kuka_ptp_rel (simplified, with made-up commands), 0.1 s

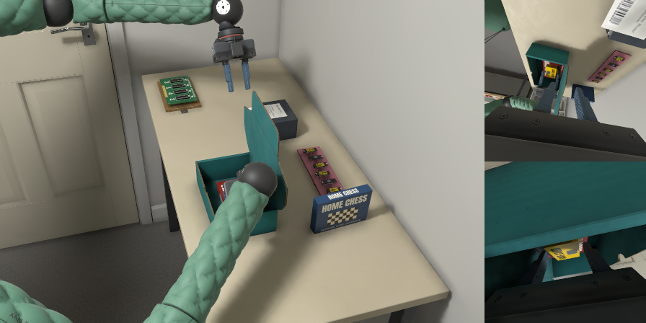R joints 37 29 -41 93 72 -73 -44, 819 -63 51, 11 66 -75, -99 16 0, 66. L joints 76 38 -75 78 108 -77 -64, 915 148 235, -9 -57 -82, 99 -16 0, 36. Torso joints 743. Base. Camera 400 -947 944, 34 70 -63, 90 -43 0

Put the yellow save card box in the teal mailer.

R: PTP_REL {A1 0.08, A2 0.04, A3 0.03, A4 0.15, A5 0.03, A6 -0.12, A7 0.16}
